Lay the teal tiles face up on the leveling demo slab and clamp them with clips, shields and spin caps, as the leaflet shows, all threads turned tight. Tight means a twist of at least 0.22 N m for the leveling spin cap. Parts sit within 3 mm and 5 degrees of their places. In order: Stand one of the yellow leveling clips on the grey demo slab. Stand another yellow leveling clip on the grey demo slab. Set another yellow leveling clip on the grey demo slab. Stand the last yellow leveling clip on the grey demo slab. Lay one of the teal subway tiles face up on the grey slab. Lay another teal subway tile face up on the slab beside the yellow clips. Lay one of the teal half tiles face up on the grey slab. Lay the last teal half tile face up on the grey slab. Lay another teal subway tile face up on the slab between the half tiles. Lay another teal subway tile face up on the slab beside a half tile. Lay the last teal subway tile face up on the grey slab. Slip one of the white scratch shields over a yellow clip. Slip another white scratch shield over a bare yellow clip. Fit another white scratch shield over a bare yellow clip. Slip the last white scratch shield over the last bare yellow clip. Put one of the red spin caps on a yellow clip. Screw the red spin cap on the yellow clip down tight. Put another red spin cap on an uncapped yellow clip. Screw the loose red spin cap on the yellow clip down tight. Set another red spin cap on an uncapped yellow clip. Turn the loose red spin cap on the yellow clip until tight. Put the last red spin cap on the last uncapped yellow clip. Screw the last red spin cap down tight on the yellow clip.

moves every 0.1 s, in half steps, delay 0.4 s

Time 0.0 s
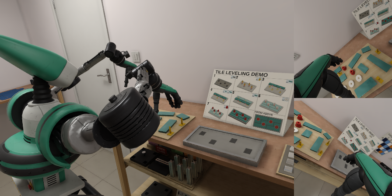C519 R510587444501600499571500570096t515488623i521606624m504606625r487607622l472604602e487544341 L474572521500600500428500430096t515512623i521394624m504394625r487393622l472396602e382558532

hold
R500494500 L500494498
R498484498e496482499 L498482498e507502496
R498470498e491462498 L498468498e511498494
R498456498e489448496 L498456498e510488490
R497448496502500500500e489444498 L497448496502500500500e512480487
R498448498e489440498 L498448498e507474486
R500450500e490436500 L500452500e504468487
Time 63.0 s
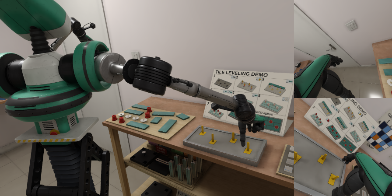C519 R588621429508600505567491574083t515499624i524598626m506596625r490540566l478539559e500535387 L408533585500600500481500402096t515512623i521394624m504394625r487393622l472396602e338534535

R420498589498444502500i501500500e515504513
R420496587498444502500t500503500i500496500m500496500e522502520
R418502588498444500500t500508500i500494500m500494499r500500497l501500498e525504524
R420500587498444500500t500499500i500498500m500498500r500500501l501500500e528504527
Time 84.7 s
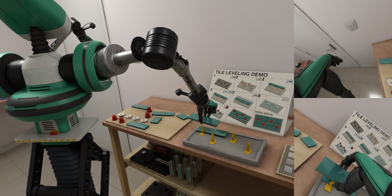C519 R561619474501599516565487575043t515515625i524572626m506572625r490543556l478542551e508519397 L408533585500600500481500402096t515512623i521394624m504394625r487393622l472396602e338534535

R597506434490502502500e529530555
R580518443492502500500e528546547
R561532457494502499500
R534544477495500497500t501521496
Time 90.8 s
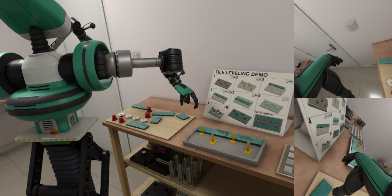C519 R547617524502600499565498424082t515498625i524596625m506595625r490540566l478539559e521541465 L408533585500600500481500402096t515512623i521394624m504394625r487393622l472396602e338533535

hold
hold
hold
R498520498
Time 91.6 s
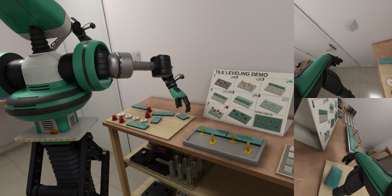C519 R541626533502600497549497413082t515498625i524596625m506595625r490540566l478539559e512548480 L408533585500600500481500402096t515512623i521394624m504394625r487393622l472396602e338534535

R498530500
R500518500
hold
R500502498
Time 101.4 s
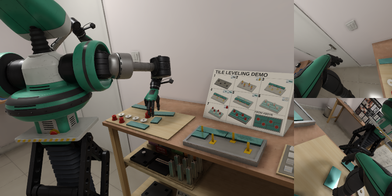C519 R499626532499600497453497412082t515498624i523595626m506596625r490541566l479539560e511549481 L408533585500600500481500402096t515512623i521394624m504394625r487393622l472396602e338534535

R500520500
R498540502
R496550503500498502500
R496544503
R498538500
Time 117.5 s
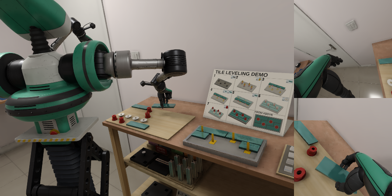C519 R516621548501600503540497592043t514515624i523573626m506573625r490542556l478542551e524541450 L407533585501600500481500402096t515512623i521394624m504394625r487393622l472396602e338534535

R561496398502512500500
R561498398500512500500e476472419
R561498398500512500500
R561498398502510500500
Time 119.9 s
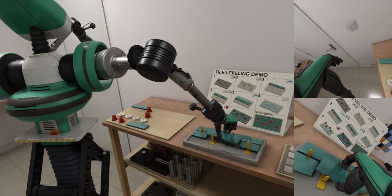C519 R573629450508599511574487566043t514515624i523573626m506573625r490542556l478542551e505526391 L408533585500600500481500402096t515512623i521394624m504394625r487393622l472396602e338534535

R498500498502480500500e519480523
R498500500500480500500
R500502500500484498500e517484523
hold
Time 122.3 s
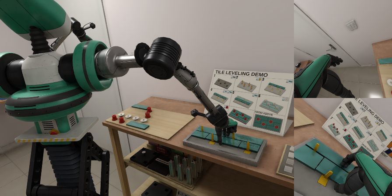C519 R573634450508599513563485576057t515510625i523581626m506582625r490540561l479540555e509526397 L408533585500600500481500402096t515512623i521394624m504394625r487393622l472396602e338534535

hold
R500484500
R500454500
R495432505t500499500i500501500m500501500l501499501
R487426517
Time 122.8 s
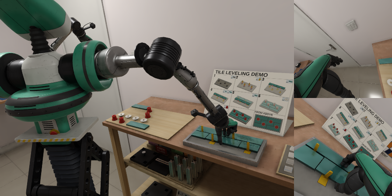C519 R573634450508599513563485576055t515512625i523582626m506582625r490540565l478540559e509526397 L408533585500600500481500402096t515512623i521394624m504394625r487393622l472396602e338534535

R469444541
R451470571498500502500
R437488592
R430496600
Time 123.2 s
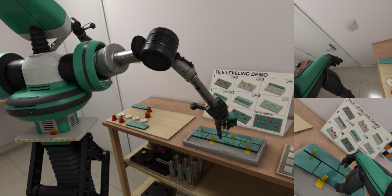C519 R572624451508599512563485576055t515512625i524582626m506582625r490540566l479539559e508520396 L408533585500600500481500402096t515512623i521394624m504394625r487393622l472396602e338534535

R430496600498500500500
R430494600
R430494600498500500500
R430496600498498502500
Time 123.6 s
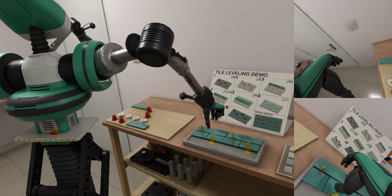C519 R562618466507599512563486576056t515511625i524582626m506583625r490540566l479539560e505516394 L407533585500600500481500402096t515512623i521394624m504394625r487393622l472396602e338534535

R430498600498500502500
R430498600496500501500
R430498600
R430498600498500500500
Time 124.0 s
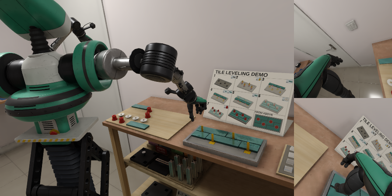C519 R548618486507599510564488576056t515511625i524582626m506583625r490540566l479539560e506529393 L407533585500600500481500402096t515512623i521394624m504394625r487393622l472396602e338534535

R430498600498500502500
R430500600
R430500600498500502500
R430500600498500500500
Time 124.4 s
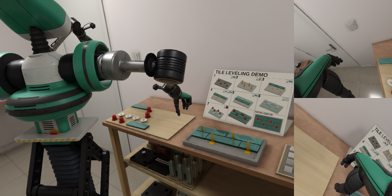C519 R534617507506599508564490577056t515511625i524582626m506583625r490540566l479539560e515535405 L408533585500600500481500402096t515512623i521394624m504394625r487393622l472396602e338534535

R428498600498500500500
R430500598498500500500
R430500598498500502500e489490627
R430500598498500502500
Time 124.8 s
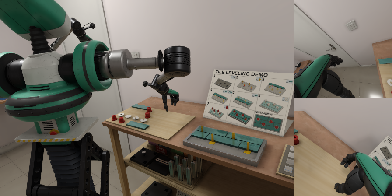C519 R520617528504600507564492576056t515511625i524582626m506583625r490540566l479539560e524536427 L408533585500600500481500402096t515512623i521394624m504394625r487393622l472396602e338534535

R430498600498500500500
R430502598498500500500
R430502600498500500500
R430502600498500502500
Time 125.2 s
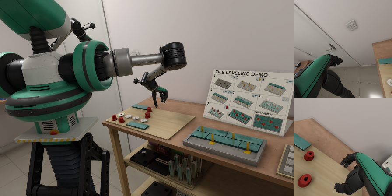C519 R506618548504600506564493577056t515511625i524582626m506583625r490540566l479539560e524535454 L408533585500600500481500402096t515512623i521394624m504394625r487393622l472396602e338534535

R428500598
R430500598498498500500
R433506595
R438516590500500500500
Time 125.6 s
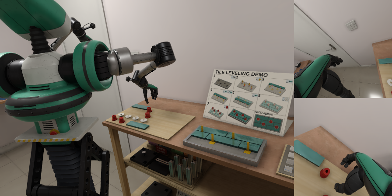C519 R493618569503600504564495576056t515511625i524582626m506583625r490540566l479539560e516535478 L408533585500600500481500402096t515512623i521394624m504394625r487393622l472396602e338534535

R453528569
R473540538
R493536514
R502520502
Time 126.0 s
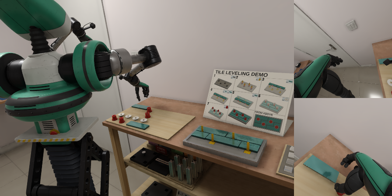C519 R479619589502600502564497577056t515511625i524582626m506583625r490540566l479539560e500538496 L407533585500600500481500402096t515512623i521394624m504394625r487393622l472396602e338534535

hold
R502500498500500502500
hold
hold
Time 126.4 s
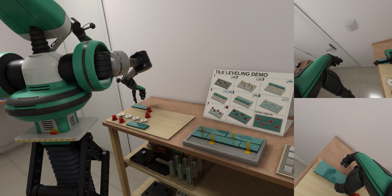C519 R473626596503600502564497577056t515511625i524582626m506583625r490540566l479539560e489544504 L407533585500600500481500402096t515512623i521394624m504394625r487393622l472396602e338534535

R500520502
R503540504
R503548504
R505542503500498500500
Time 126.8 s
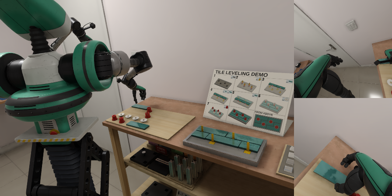C519 R474626596502600502564497577056t515511625i524582626m506583625r490540566l479539560e489544504 L407533585500600500481500402096t515512623i521394624m504394625r487393622l472396602e338534535

R502536502
R500530500
R498518500
hold
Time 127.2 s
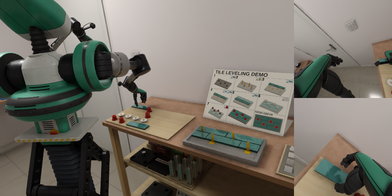C519 R474633597502600502564497577056t515511625i524582626m506583625r490540566l479539560e486547505 L408533585500600500481500402096t515512623i521394624m504394625r487393622l472396602e338534535

Rt501500500
R502504498t501502500i500498500m500497500
Rt501505500i500496500m500495500
Rm500495500
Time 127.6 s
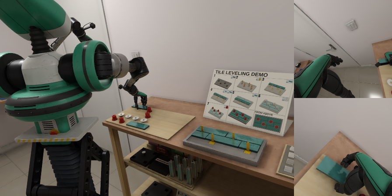C519 R474638597501600502563497577057t514511624i524582626m506583625r490540566l479539560e483551505 L407533585500600500481500402096t515512623i521394624m504394625r487393622l472396602e338534535

Ri500495500m500495500
Ri500495500m500495500
Rt500505500i500494500m500499500
Ri500493500m500501500
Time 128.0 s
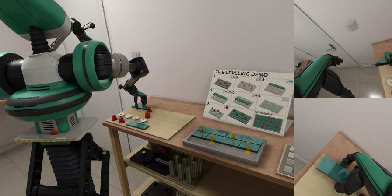C519 R474638597501600502563498577053t515512624i523580626m506579625r490540566l479539560e484551505 L407533585500600500481500402096t515512623i521394624m504394625r487393622l472396602e338534535

Ri500498500
hold
Rt501508499i500495499m500495499l500500499
Rt501516498i499490498m500492498r500500497l500500498
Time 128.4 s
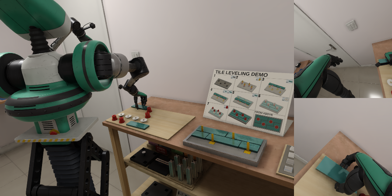C519 R474638597501600502563498577048t514512625i524574626m506576626r490540566l479539560e484551505 L407533585501600500481500402096t515512623i521394624m504394625r487393622l472396602e338534535

Rt502522496i499487497m500489497l501500497
R502502500r500500497
R502492500t502523496i499487497m500492498r500500497l501501497
R502480500r500500497
R500472502l500500498
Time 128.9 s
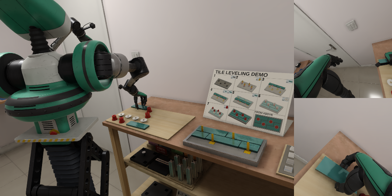C519 R474638597501600502563498577045t515514624i524573626m506574625r490540565l479539559e484551505 L407533585501600500481500402096t515512623i521394624m504394625r487393622l472396602e338534535

R500472500r500500497l500500498
R500480498
Rr500501497l500501498
hold
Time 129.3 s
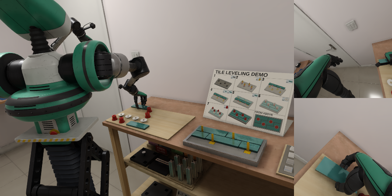C519 R474637597501600502563498577043t514514624i524572626m506573625r490540561l479540555e485550505 L408533585500600500481500402096t515512623i521394624m504394625r487393622l472396602e338534535

hold
R500470500r499501499l500501499
R501442496500502500500
R512428477500516500500
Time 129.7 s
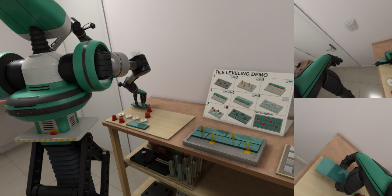C519 R474633597502600502563497577043t514514624i524572626m506573625r490540558l479540553e486548505 L407533585500600500481500402096t515512623i521394624m504394625r487393622l472396602e338534535

R521440451500532502500t503522496r500501499l500501499e541456482
R531462429500546502500
R538482415498554502500
R543494408498558502500
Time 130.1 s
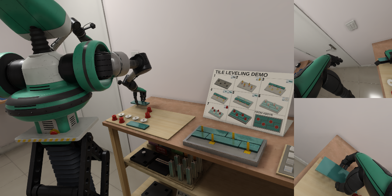C519 R474628597502600502564497577043t514514624i524572626m507573625r490541557l478541552e488545504 L408533585500600500481500402096t515512623i521394624m504394625r487393622l472396602e338534535

R543496408498560502500
R541498408498560502500
R541498408498560502500
R543500408498560502500
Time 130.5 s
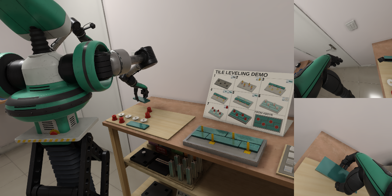C519 R480620584501600503583497556043t515514624i524572626m507572625r490542556l478542551e497538499 L407533585501600500481500402096t515512623i521394624m504394625r487393622l472396602e338534535

R545500407498560502500
R547500407498560502500
R548498405500560502500
R548498405500560502500
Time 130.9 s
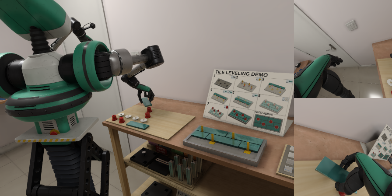C519 R488619566500600504598499518043t515514624i524572626m507572625r490542556l478542551e504538493 L408533585501600500481500402096t515512623i521394624m504394625r487393622l472396602e338534535

R548498405500560500500
R548500405500560500500
R550500404500560502500
R550500404500560502500
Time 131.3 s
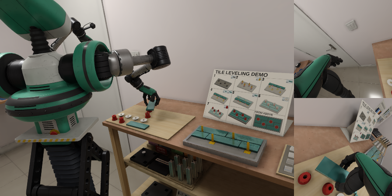C519 R497619547500600505597501476043t515514624i524572626m507572625r490542556l478542551e512539484 L408533585501600500481500402096t515512623i521394624m504394625r487393622l472396602e338534535

R552500404500560500500
R552500404500560500500
R552500404502560502500
R550500404502560502500
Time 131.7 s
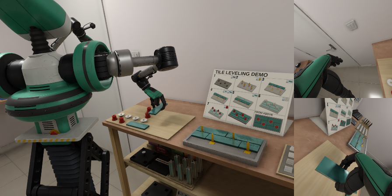C519 R506618528502600506579502439043t515514624i524572626m507572625r490542556l478542551e519539471 L408533585501600500481500402096t515512623i521394624m504394625r487393622l472396602e338534535

R552500404502560500500
R552500404500558498500
R552502404500558498500
R553502406500558500500
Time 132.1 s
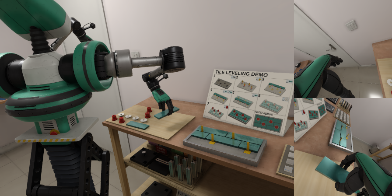C519 R517619508504600506547504412043t515514624i524572626m507572625r490542556l478542551e524538455 L408533585501600500481500402096t515512623i521394624m504394625r487393622l472396602e338534535

R554502404502558500500
R556502403502558498500
R556502403500560498500e484492428 Le500498500
R555502405500558498500
